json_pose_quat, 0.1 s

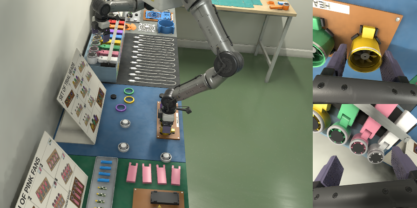R 150 -261 247, 0 -7 -100, -7 99 -7, 94. L 151 357 46, 0 0 -100, 63 78 0, 64. Base. Camera 1015 1209 1182, -52 -57 -64, -78 62 9
{"right": {"position": [0.150, -0.261, 0.247], "rotation": [0.001, -0.035, 0.999, -0.037], "gripper": 0.094}, "left": {"position": [0.151, 0.357, 0.046], "rotation": [0.001, -0.335, -0.942, -0.001], "gripper": 0.064}, "base": [0.000, 0.000, 0.000]}

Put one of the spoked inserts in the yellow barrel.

{"left": {"position": [0.152, 0.357, 0.061]}}
